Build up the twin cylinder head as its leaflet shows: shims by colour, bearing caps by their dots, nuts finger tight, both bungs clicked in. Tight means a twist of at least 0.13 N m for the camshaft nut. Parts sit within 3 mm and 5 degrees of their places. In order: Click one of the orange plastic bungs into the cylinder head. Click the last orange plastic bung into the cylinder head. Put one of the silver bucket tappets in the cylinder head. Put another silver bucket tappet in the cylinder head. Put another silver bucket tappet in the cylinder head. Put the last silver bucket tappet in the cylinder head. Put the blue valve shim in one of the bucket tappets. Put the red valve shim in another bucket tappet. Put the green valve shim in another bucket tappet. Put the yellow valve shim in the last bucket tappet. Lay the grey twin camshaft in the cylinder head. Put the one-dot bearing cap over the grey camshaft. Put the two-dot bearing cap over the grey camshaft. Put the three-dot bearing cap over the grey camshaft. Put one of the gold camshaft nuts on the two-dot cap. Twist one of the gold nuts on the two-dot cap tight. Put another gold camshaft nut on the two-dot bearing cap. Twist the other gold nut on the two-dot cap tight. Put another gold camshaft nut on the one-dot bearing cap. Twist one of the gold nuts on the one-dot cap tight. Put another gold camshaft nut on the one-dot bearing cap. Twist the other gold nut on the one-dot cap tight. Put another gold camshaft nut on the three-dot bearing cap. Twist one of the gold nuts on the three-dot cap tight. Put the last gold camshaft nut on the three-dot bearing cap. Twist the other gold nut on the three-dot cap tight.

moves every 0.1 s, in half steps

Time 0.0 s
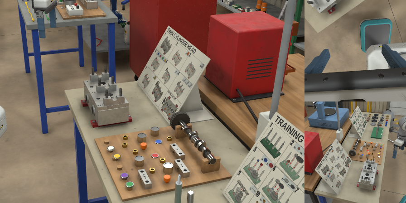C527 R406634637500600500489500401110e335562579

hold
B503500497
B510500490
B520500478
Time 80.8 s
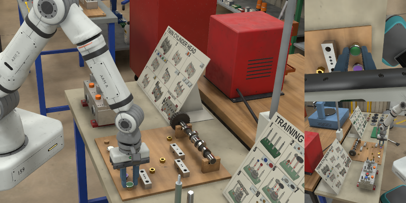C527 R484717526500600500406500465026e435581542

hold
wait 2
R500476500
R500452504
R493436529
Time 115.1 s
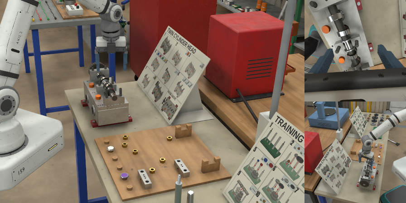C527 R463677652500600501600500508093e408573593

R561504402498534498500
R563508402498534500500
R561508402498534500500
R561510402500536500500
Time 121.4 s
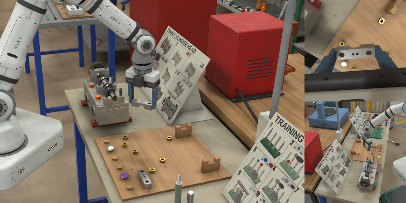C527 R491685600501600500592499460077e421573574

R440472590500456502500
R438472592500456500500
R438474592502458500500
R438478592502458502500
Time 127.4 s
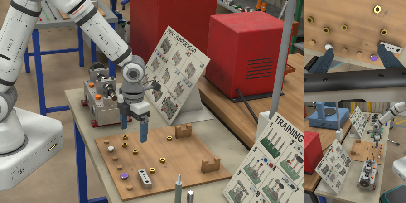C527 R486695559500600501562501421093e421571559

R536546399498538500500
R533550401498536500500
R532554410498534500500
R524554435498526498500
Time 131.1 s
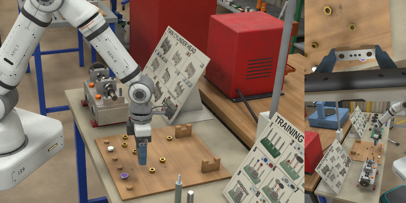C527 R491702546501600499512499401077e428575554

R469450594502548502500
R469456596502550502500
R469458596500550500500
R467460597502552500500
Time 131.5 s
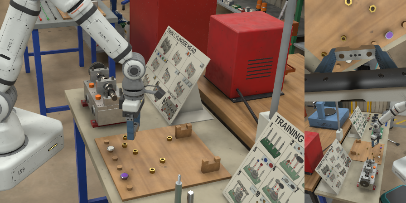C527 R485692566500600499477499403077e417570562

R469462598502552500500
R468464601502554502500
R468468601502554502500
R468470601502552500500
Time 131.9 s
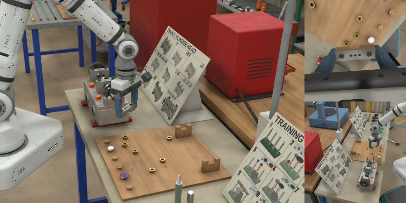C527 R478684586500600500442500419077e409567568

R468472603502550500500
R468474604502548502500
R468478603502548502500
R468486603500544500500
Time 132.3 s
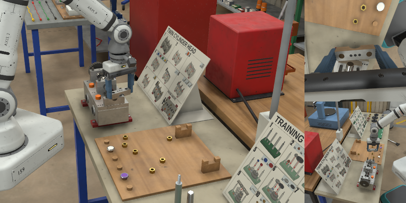C527 R472679607500600500417500444077e404566573

R467492599500540500500
R473502582502530502500
R483508556502520502500
R491506529502510500500
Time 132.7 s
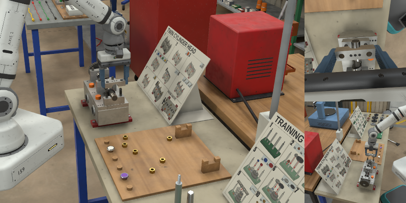C527 R466679624500600500407500464077e405568579

hold
R500500502
hold
hold
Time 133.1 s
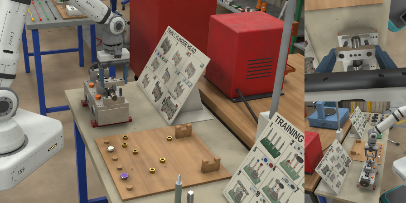C527 R466679625500600500406500465077e405568579

hold
R498510498
R498520498
R498524498
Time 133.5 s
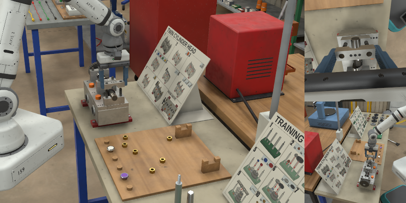C527 R466681625500600500406500465077e406568580

R500518498
R500510498
hold
hold
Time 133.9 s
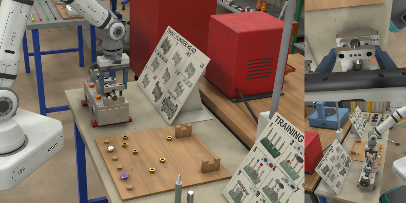C527 R466684625500600500406500465077e407569581

hold
R500516502
R500532500
R500536500
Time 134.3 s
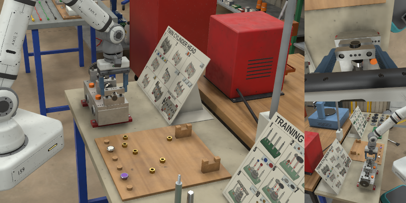C527 R466688625500600500406500465077e408570582

R500526500
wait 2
R500500500
hold
R500500500500500500513
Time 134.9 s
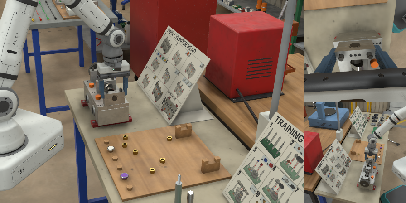C527 R466691625500600500406500465077e410570583

hold
hold
hold
hold
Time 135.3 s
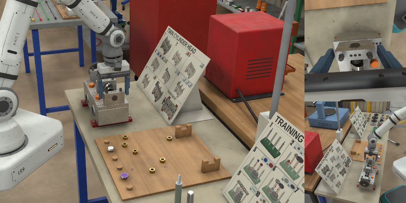C527 R466691625500600500406500465090e410570583

hold
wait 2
R500476500
R502454496500498500500
R506440481500480500500
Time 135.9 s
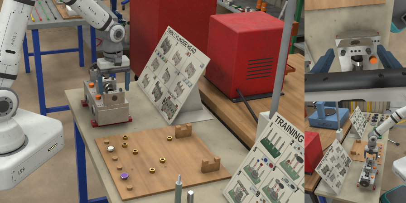C527 R466685624500600500407500463090e408569582

R514448462500458500460
R525480439500432500460
R533516422498414500460
R533544420498402500460
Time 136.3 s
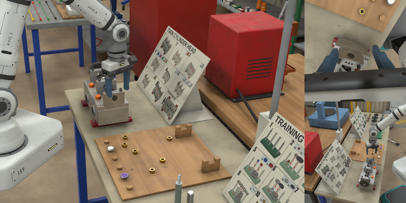C527 R471683611500600500437500422067e406567576

R530558428498398500460
R525570439500398498468
R520580447500400498500
R515592460498402500500
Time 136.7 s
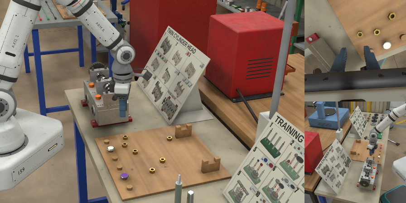C527 R476698599500600501505501400031e416571575

R511596473498410500500
R505582487500438498500
R501558494500468498500
R498530498500488498500
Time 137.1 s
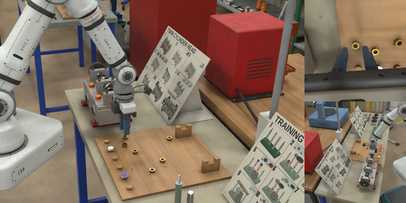C527 R477713596500600500542500409031e428577578

R500510500500496500500
hold
R500498500
R500502500
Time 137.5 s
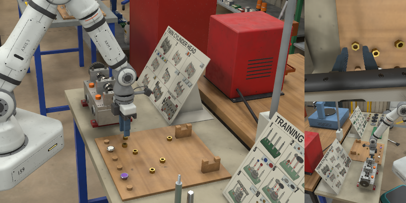C527 R477714596500600500543500410031e429578579

R504514500
R506526499
R504528502
R500520502
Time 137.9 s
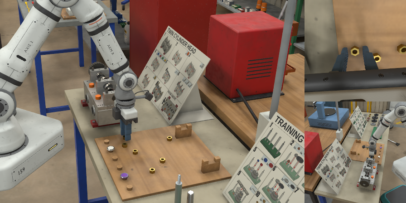C527 R478719596500600500543500410031e432580580

R498510500
hold
hold
R500500500500500500470
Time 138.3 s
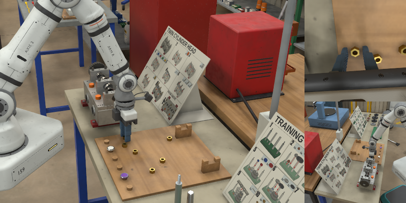C527 R478720596500600500543500410031e433581580

hold
hold
hold
hold
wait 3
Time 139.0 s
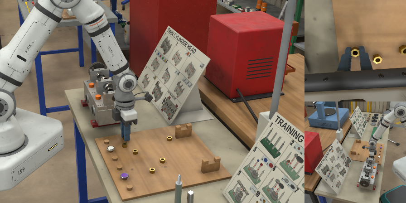C527 R478720596500600500543500410016e433581580

R500476500
R500450502500494500500
R497428506500470500500
R493420513500442500500
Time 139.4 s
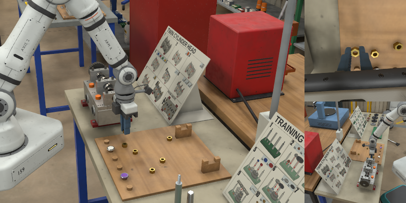C527 R477711597500600500550500414016e427577578

R488418522500418500500
R483420528500404500500
R480428535498400500500
R479436541498400500500
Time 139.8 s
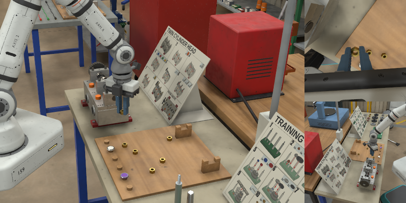C527 R474694602500600500592500462016e414570576

R477446547500400500500
R474452549500398500500
R472460552500398500500
R470464554500400500500
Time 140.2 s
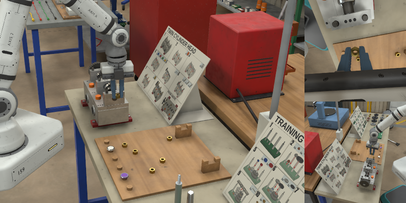C527 R469684612501600499594500533016e406568576

R470472556500400502500
R469476558500398502500
R467480562502398500500
R465484563502400500500
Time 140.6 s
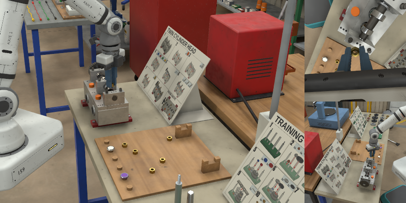C527 R463679625500600500548500588016e403567578

R465490565500400500500
R464494569500400500500
R460500573500400500500
R458504573500404502500
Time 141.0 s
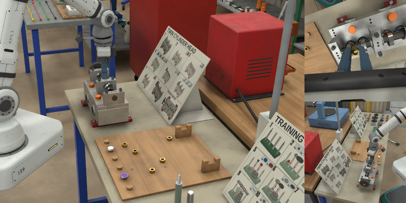C527 R455677639501600499478501597016e401568583

R465510563500422502500
R475512547502444500500
R487508526502470500500
hold
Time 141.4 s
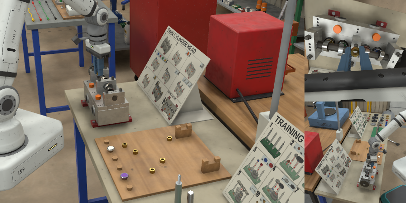C527 R449679649501600500439501579016e401569589

hold
hold
R500516500500498500500
R502530500500496500500
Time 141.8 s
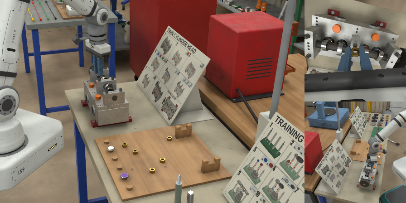C527 R450680649500600500438500579016e402570589

R502532500500496500500
R502524498
R500512498
R500504500
